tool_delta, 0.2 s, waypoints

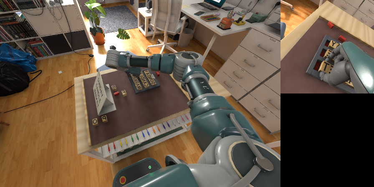R -46 510 516, -7 98 19, 93 0 37, 15, tips 16 26 124, 15 68 125, 7 45 63, -10 42 56, -22 42 51. Base. Camera 549, 0 81 58, 100 0 0

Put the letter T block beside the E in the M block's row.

R501499498500500500502t500498500i500502500m500500500r499500501l500500500 B500500500
